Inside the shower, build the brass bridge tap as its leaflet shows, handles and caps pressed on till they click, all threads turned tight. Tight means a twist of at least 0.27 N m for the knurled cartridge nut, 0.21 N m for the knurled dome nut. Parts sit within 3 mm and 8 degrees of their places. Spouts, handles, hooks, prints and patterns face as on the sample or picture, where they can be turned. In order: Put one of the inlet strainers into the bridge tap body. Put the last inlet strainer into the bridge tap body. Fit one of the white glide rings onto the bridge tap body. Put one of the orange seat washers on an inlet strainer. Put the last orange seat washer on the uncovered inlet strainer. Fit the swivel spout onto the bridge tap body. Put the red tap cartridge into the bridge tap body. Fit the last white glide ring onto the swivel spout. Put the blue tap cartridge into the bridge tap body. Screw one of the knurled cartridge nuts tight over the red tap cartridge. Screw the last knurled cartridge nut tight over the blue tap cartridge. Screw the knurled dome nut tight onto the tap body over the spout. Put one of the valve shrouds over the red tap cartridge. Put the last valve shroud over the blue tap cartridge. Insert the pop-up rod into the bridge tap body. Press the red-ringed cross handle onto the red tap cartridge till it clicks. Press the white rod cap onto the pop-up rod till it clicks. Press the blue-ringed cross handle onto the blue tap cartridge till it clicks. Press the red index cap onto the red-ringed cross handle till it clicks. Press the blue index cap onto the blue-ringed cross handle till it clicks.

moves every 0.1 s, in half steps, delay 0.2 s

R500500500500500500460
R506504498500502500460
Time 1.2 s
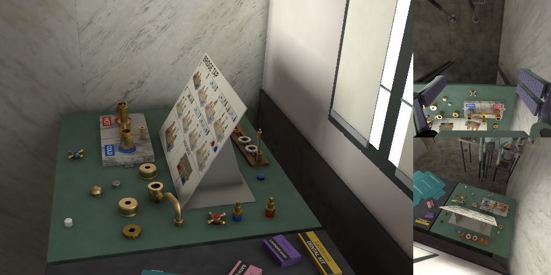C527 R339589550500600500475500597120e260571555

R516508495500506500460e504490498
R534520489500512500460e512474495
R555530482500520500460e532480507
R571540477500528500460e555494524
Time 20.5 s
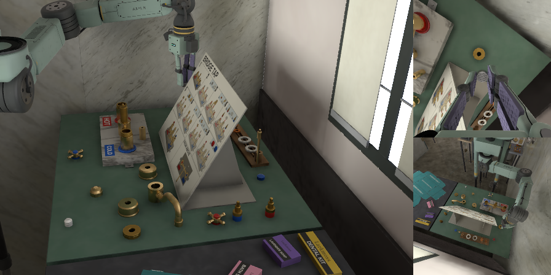C527 R483632612500600501573499569020e396586602

R434488413498520502500
R438502411498522502500
R444512409496522502500e456506498
R446522406496522502500e460508498
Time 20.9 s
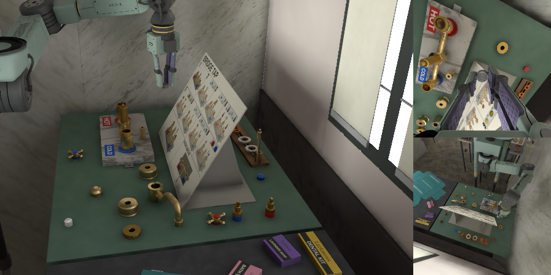C527 R469628595500600501582499557020e381583602

R448524406498522500500e466512499
R448528404498522500500e470514499
R448530406498520500500
R452532414498520502500
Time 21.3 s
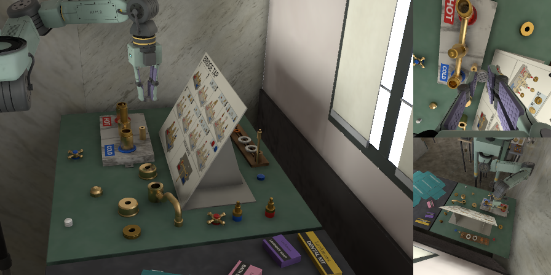C527 R458632576500600501590499543020e373585601

R459532426498518502500
R470530447498514502500
R481528467498508500500
R493526484498504500500e496508502
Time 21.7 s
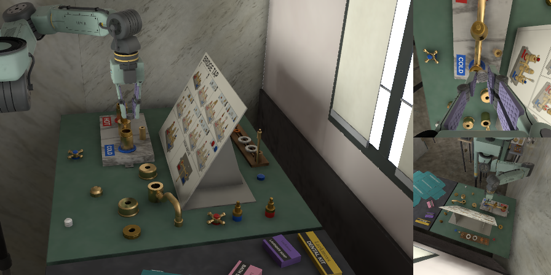C527 R448639560500600501595500530020e369588601

R498522494
R500512500
hold
hold
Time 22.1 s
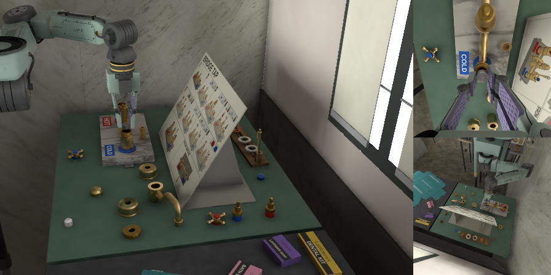C527 R446644557500600500596500527020e369590602

R500500500
R500502500
R500506498
R498510498
R498514498
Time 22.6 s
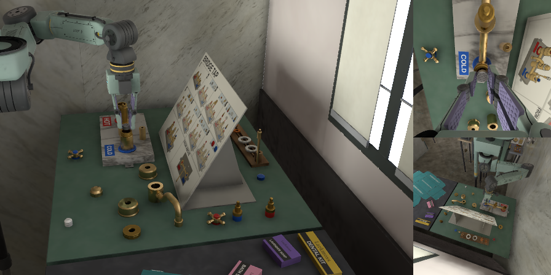C527 R446644557500600500596500528020e368591602

R498514500
hold
R500504500
hold
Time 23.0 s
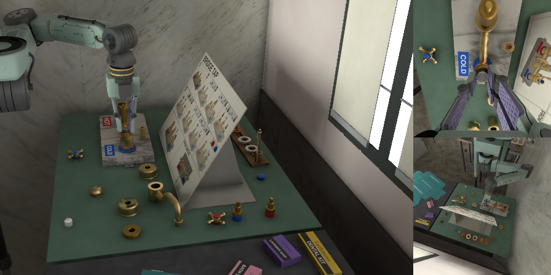C527 R446647556500600500596500528020e368592602

hold
R500500500500500500511
hold
hold
hold
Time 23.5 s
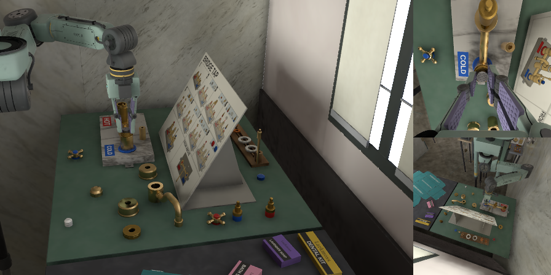C527 R446647556500600500596500528021e368592602

hold
hold
R500490500
R502478500500500500520
R510466502
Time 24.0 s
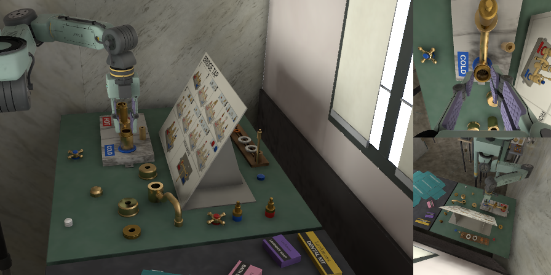C527 R446647556500600500596500528031e368592602

R520458505
R540442510e534464499
R555428514e552458498
R569420517e564452495
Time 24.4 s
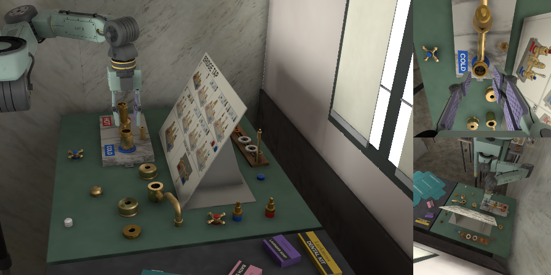C527 R447642557500600500596500528040e370589602

R575422517500502500500e568456493
R577422517e571456489
R579420517e573458485
R579424517e571460481
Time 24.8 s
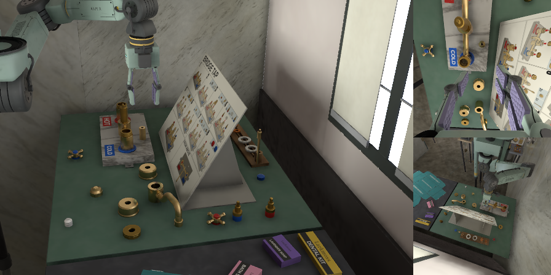C527 R462625560500600500596500527051e383580601

R583424520e573462477
R583430522e573464473
R587434522e577468469
R593444522e582476466
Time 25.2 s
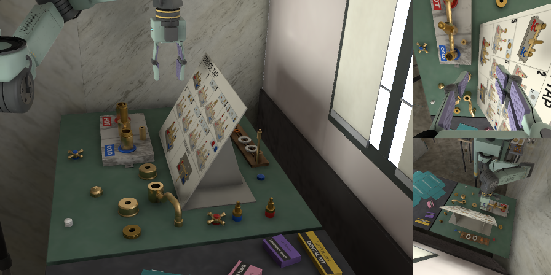C527 R479608564499600499596501527051e398571597

R599452524e590478458
R603468527502502498500e592486454
R609484527e596494448
R607510527e594508450
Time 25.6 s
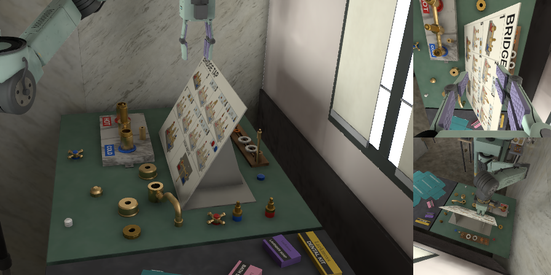C527 R497595568499600499596501527051e416566589

R603536525e586520452
R587564522e570534467
R567586519e549542484
R549604516
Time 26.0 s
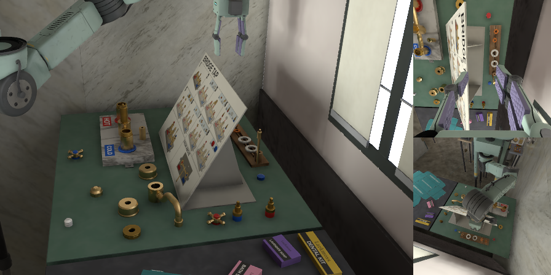C527 R520596573499600499597501526051e436567578

R534612511
R520618507
R512614505e499550522
R506616502500502500500e491550522
